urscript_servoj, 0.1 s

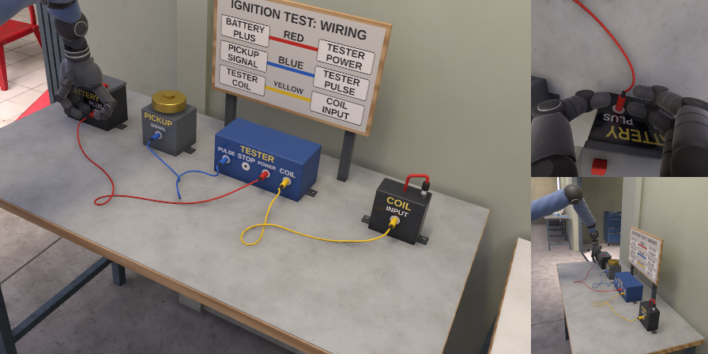R joints -37 124 12 103 -53 12 71, 697 -647 51, 10 -9 -99, 58 81 -1, 28, tips 0 -25 158, 15 28 160, -15 23 160. Torso joints 635. Base. Camera -716 -642 778, 78 -29 -55, -30 -95 8
servoj([-0.6466, 2.1721, 0.2065, 1.8032, -0.9207, 0.2048, 1.2334])
rq_move(208)
set_thumb([0.000, -0.025, 0.158])
set_index([0.015, 0.028, 0.160])
set_middle([-0.015, 0.023, 0.160])
set_torso([0.635])
set_base([0.000, 0.000, 0.0000])

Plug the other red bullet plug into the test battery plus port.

servoj([-0.5929, 2.1692, 0.1986, 1.8414, -0.9517, 0.2093, 1.2474])
rq_move(194)
set_thumb([0.000, -0.031, 0.159])
set_index([0.015, 0.030, 0.160])
set_middle([-0.015, 0.030, 0.161])
set_base([0.000, 0.000, -0.0002])
